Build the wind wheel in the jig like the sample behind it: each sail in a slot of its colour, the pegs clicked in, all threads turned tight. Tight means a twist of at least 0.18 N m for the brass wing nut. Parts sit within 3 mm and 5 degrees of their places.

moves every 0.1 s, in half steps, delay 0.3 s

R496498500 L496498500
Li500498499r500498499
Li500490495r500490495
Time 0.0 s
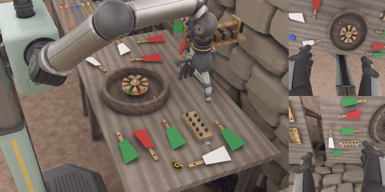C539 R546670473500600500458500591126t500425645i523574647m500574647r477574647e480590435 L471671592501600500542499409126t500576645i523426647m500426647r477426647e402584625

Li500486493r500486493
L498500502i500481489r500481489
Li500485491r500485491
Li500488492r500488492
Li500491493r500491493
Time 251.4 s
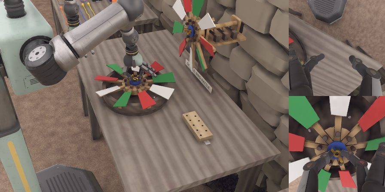C539 R487737575507600500599493508014t500483644i523600631m500515647r477601630e487618516 L411726625505600495429507570065t500542645i523397629m500459646r477398629e341638654

R500502498500594500500i500493505r500493505
R500502498500596500500i500493504r500495504
R500502496500596500500
R500502496500596500500i500495503r500497502e508530500
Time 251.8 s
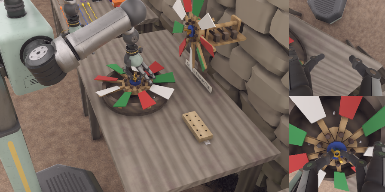C539 R487737576506600497586493449013t500484644i523593637m500515646r477593637e490624516 L411726625505600495429507570065t500542645i523397629m500459646r477398629e341638654

R500502496500596500500i500493504r500498501
R500502496500596500500
R500504496500594500500r500498501
R500504496500584500500i500498501r500497502
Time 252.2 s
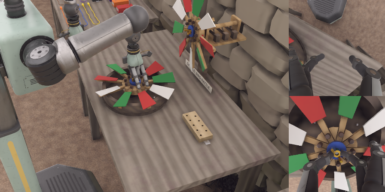C539 R487737576502600494532493406013t500484644i523586641m500515646r477589640e492630515 L411726625505600495429507570065t500542645i523397629m500459646r477398629e341638654

R500504496500572500500
R500504496500558500500
R500504496500548500500e500502500
R500504496498538500500i500499500r500501499e496488504
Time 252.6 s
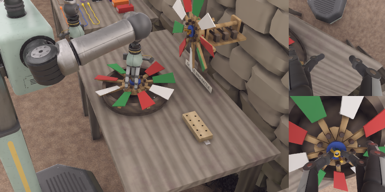C539 R487737576498600494469494405014t500484644i523581644m500515647r477586642e494636512 L411726625505600495429507570065t500542645i523397629m500459646r477398629e341638654

R500504494498530500500
R500504494500518500500i500498500r500500499
Ri500498501r500498501
Rr500496502
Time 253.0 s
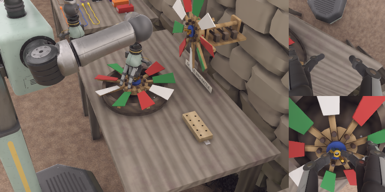C539 R487737576496600495442494419014t500483644i523580644m500515647r477585642e494635512 L410726625505600495429507570065t500542645i523397629m500459646r477398629e341638654

Rr500495502
R502504492498504500500
R504504492498516500500r500497501
R504504492498532500500
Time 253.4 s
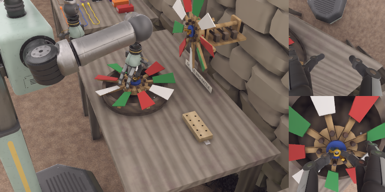C539 R487737576496600496438494422013t500484644i523578645m500515647r477583643e495635512 L411726625505600495429507570065t500542645i523397629m500459646r477398629e341638654

R504504492500542500500
R502504492500548500500
R500504492500544502500
R500504494498538502500e500500500
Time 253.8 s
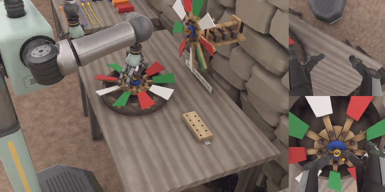C539 R487737576495600496427494432014t500483644i523578645m500515647r477579644e496637510 L410726625505600495429507570065t500542645i523397629m500459646r477398629e341638654

R500504494498530500500
R500504494498524500500e500496500
hold
R500504494500508500500
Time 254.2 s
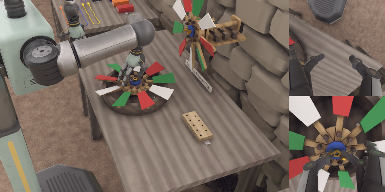C539 R488737576494600497412493452014t500483644i523578645m500515647r477579645e496637509 L411726625505600495429507570065t500542645i523397629m500459646r477398629e341638654

hold
hold
R498504494500504502500t500518492m500469484
Rt500506498m500489496
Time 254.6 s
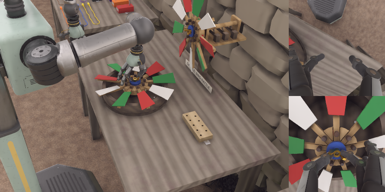C539 R488737576494600498408494460014t500483644i523578645m500515647r477579645e496636509 L411726625505600495429507570065t500542645i523397629m500459646r477398629e341638654

R498504494498504500500t500499500m500500501
Rm500501500
Rt500499500
R500500494t500499500m500501500
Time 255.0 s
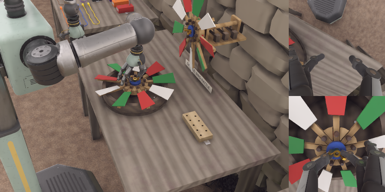C539 R488737576494600498409494460016t500482644i523578645m500516647r477579645e496636509 L411726625505600495429507570065t500542645i523397629m500459646r477398629e341638654

R500478494t500497500m500503500
R502452488500500502500t500492501i500508496m500509500r500508496
R513434458500490500500t500488500i500514492m500512498r500516491e511452460
R528434423500478500500t500495500i500515491m500503499r500516491e513428434
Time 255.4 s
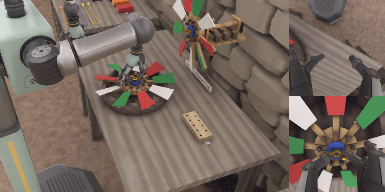C539 R488736576494600497408493461021t500479644i523578645m500519648r477579645e496635509 L411726625505600495429507570065t500542645i523397629m500459646r477398629e341638654

R536442403500470500500t500497500i500513491m500501500r500512492e514428418
R536448401500468500500t500497500i500511492m500502500r500508493
R528462421500474502500t500493500i500508494m500506500
R519474446500482502500t500490500i500506496m500509500r500507494
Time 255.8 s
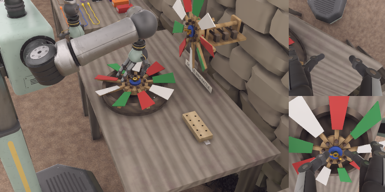C539 R493722562495600497415494447036t500472645i523593637m500526646r477596635e499622495 L411726625505600495429507570065t500542645i523397629m500459646r477398629e341638654

R511486472t500489500m500511500r500508493
Rt500488500i500501499m500511500r500506494
R498500498498500500500i500501499m500509500r500502498
Rt500495500r500501499
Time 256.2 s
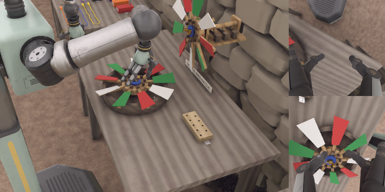C539 R498716550494600497424494436050t500465645i523602630m500532647r477599633e501617484 L411726625505600495429507570065t500542645i523397629m500459646r477398629e341638654

Rr500503497
hold
Rr500503497
hold
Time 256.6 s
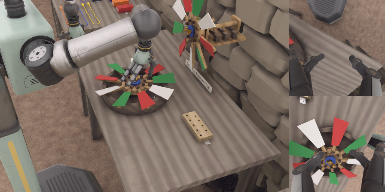C539 R498716550494600495424493436069t500456645i523601631m500542647r477600631e500617484 L411726625505600495429507570065t500542645i523397629m500459646r477398629e341638654

hold
hold
hold
hold
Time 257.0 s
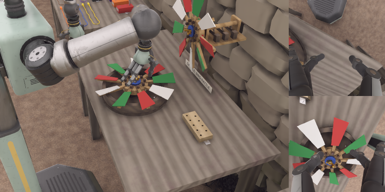C539 R498716550494600495424493436069t500455645i523601630m500543647r477601631e500617484 L411726625505600495429507570065t500542645i523397629m500459646r477398629e341638654

hold
hold
hold
hold
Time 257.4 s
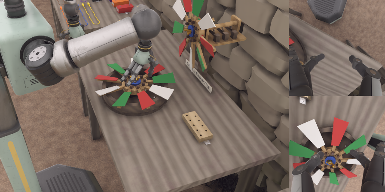C539 R498716550494600495424493436069t500455645i523601630m500543647r477600631e500617484 L411726625505600495429507570065t500542645i523397629m500459646r477398629e341638654

done
